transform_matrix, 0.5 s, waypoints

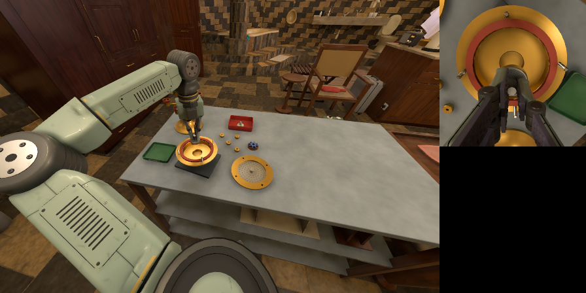R 687 71 161, 0 0 -100, -26 97 0, 9. Base. Head -3 44. Camera 238 -5 525, 72 -4 -69, -5 -100 0
matrix: -0.966 -0.259 0.002 0.687 -0.259 0.966 0.003 0.071 -0.003 0.002 -1.000 0.161; gripper: 0.009
base: 0.000 0.000 0.000
head: -0.055 0.766

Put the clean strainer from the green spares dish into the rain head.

matrix: -0.966 -0.259 0.001 0.687 -0.259 0.966 0.003 0.071 -0.002 0.003 -1.000 0.136; gripper: 0.000
head: -0.056 0.765
